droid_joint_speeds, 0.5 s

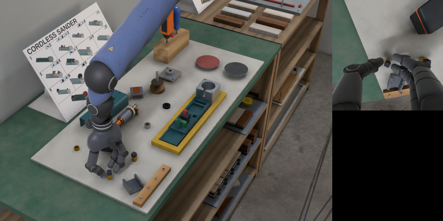R joints 85 -3 -120 64 -60 8 -72, 830 153 49, 0 0 -100, -62 -79 0, 20, tips 0 -22 176, 15 21 178, -15 20 178. Torso joints 928. Base. Camera 438 1167 1158, 15 -76 -63, -98 -19 0

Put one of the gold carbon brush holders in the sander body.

[0.00, 0.00, 0.00, 0.00, 0.00, 0.00, 0.00, 1.00, 0.000, 0.019, 0.001, 0.000, 0.000, 0.000, 0.000, -0.022, 0.001, 0.000, 0.000, 0.000, 0.000]
